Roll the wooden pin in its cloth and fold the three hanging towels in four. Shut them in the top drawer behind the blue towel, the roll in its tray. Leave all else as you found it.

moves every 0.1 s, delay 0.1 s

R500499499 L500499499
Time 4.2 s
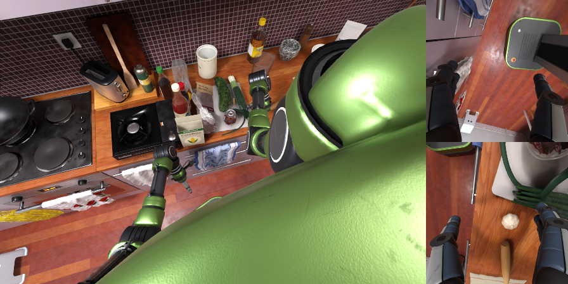C566 R563721387500600500443500582126t500425646i512574647m488574647e543648317 L461739306500600500557500418126t500575645i512426647m488426647e448653239 E465566

E490493
E464477
E431456
E403438
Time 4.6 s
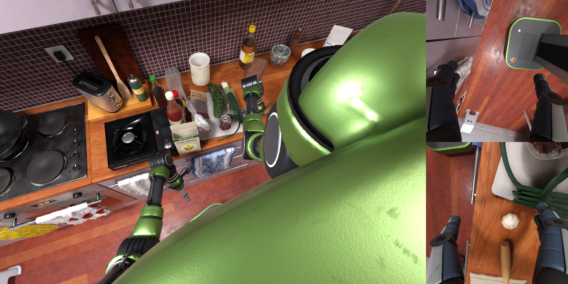C563 R551721391500600500437500577126t500425646i512574647m488574647e537648319 L456739301500600499563499422126t500575645i512426647m488426647e448654234 E460563

E390429
R500499498 L500500498 E397433
E422450
hold
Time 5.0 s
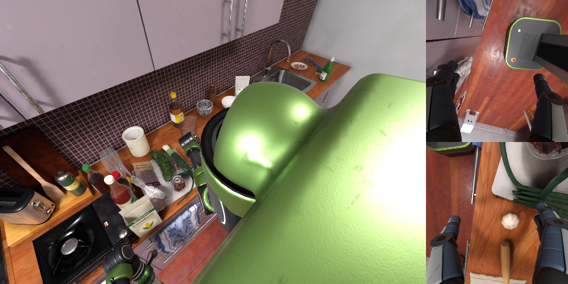C547 R480725394500600500409500542126t500425646i512574647m488574647e498652323 L433743272500600500590499457126t500575645i512426647m488426647e455658208 E435547

hold
hold
hold
hold
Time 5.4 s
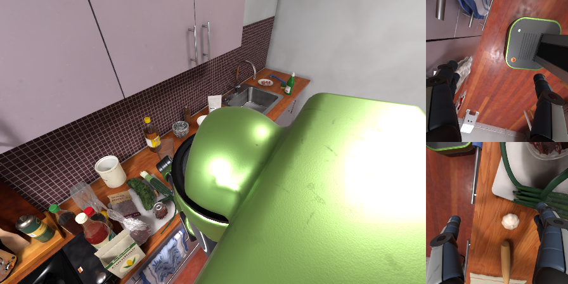C543 R464726390500600500405500533126t500425646i512574647m488574647e489653322 L430744264500600500594499467126t500575645i512426647m488426647e459659203 E428543

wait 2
E504500
E518500
E541501
E569501
E596502
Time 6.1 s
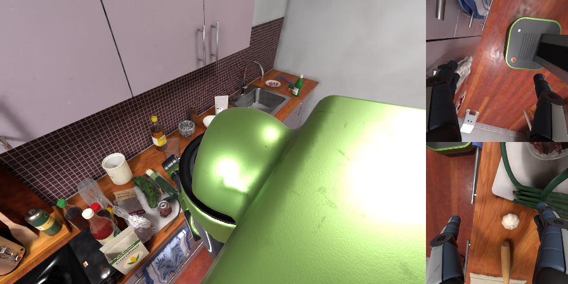C543 R474726392500600500408500539126t500425646i512574647m488574647e494653322 L432744269500600500592499461126t500575645i512426647m488426647e457659205 E432543

E620503
E641503
E656504
E667504
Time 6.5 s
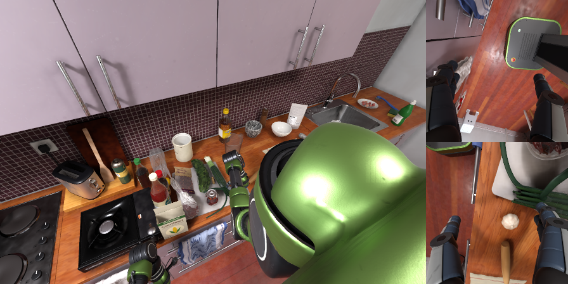C544 R550726386500600500436500577126t500425646i512574647m488574647e536653315 L455744296500600499564499423126t500575645i512426647m488426647e448658229 E460544

E672504
E671504
E664504
E651504
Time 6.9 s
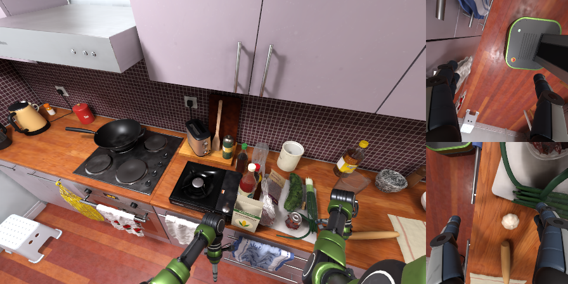C545 R639726313500600500504500600126t500425646i512574647m488574647e581653270 L509744310500600499495499400126t500575645i512426647m488426647e458658265 E502545

E634503
E612502
E586502
E557501
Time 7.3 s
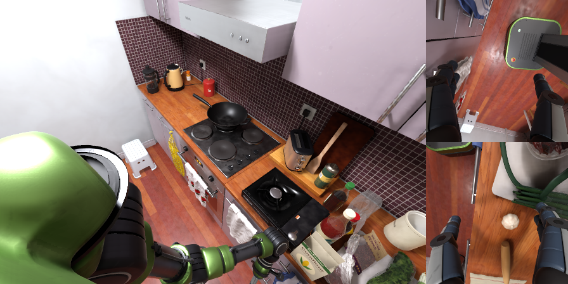C545 R659726218500600500561500579126t500425646i512574647m488574647e587653217 L551744291500600500438499421126t500575645i512426647m488426647e484658283 E537546

hold
hold
hold
hold
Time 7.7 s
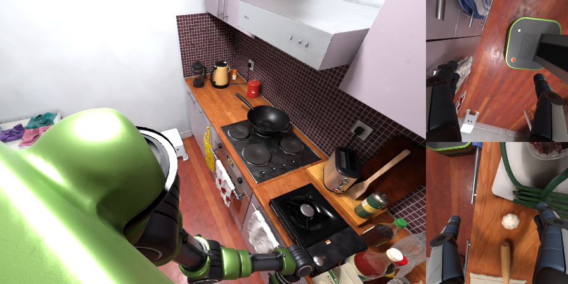C546 R653726188500600500575500566126t500425646i512574647m488574647e582653200 L561744280499600500424499435126t500575645i512426647m488426647e494658286 E548546

hold
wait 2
R498496501502500497500 L495493505502500498500
R496492501505500494500 L490486511504500495500
R494487502508500490500 L483477518507500492500
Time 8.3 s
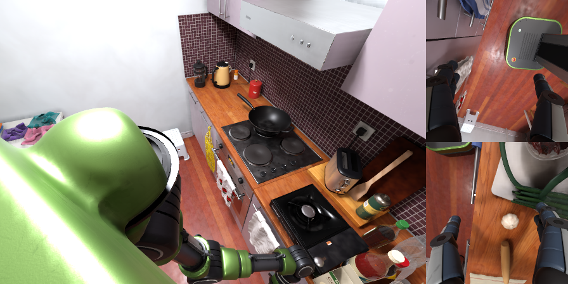C546 R653725187501600501576499565126t500425646i512574647m488574647e581653200 L561743281501600501424501435126t500575645i512426647m488426647e493658286 E549546

R492483503511500487500 L477470524509500489500
R492480503513500486500 L474467528510500488500
R492480504513500485500 L472466531511500488500
R491482505512500486500 L472469533511500488500
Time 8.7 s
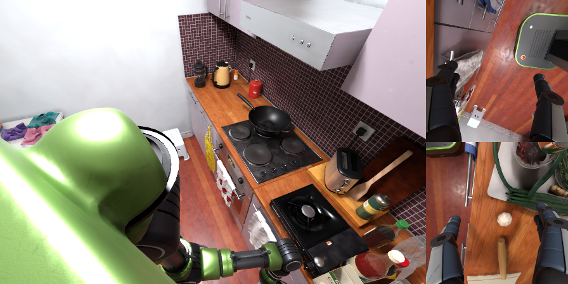C546 R652720188516598513574480564126t500425646i512574647m488574647e571657199 L555733289513599510425517436126t500575645i512426647m488426647e478660285 E549546

R491485507511500487500 L472473534510500489500
R491488508508500490500 L471478537508500492500
R491490509506500493500 L469481540506500494500
R490492510504500496500 L468485542505500496500
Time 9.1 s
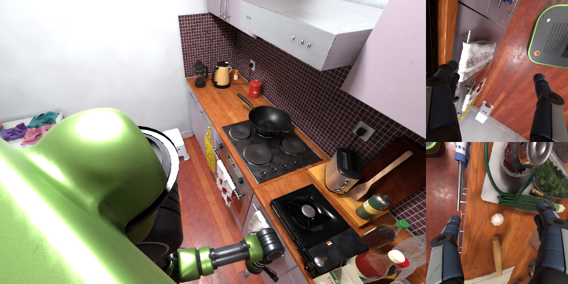C546 R650715191529593524570462560126t500425646i512574647m488574647e561659199 L546724301525595520428532438126t500575645i512426647m488426647e462660282 E549546

R489494510503500497500 L467488542504499496500
R489494510503500497500 L467491542504499496500
R489495510 L467492542504500496500
R489495510502500497500 L466492543504500497500
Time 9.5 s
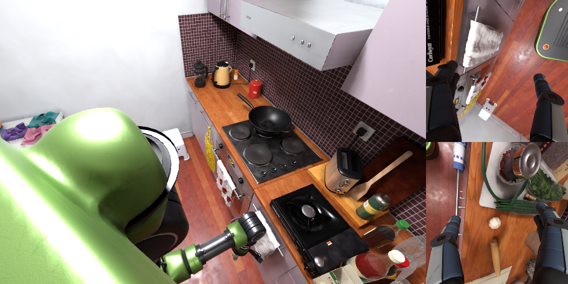C546 R647713195533590528569457559126t500425646i512574647m488574647e555660199 L536720316529593524430538439126t500575645i512426647m488426647e455658276 E549546

R488496511502500497500 L466492543504500497500
R488496511503500497500 L467492543504500497500
R489495511503500497500 L467492543505500497500
R489495511503500497500 L467491543505499497500
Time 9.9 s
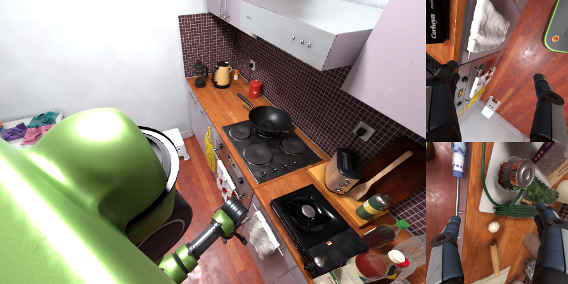C546 R643712198536589530567453558126t500425646i512574647m488574647e550660200 L525717331533590527431543441126t500575645i512426647m488426647e454657268 E549546

R489495511503500497500 L467492543504499497500
R489496511 L467492543504499496500
R489495511502500497500 L467492543504500496500
R489496511503500497500 L467492543504500497500
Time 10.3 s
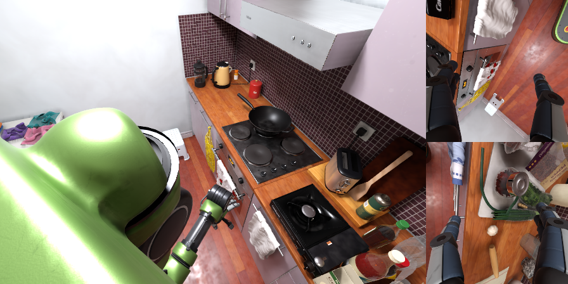C546 R640710202538587532566450556126t500425646i512574647m488574647e545660200 L515714346538587531434549443126t500575645i512426647m488426647e460657264 E549546

R489495510503500497500 L468492542504500497500
R490496509 L472493536
R493497507502500498500 L478494528503499498500
R495498504 L486496517
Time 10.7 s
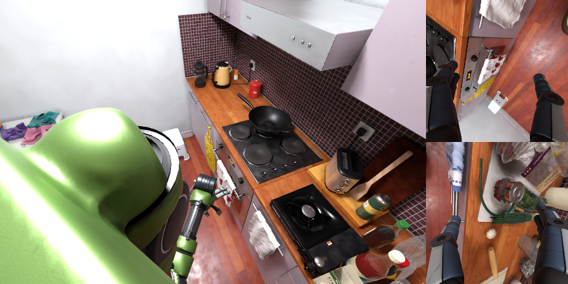C546 R637709206541584534564446555126t500425646i512574647m488574647e540660201 L505712359541585534436553445126t500575645i512426647m488426647e467659267 E549546

hold
hold
hold
hold
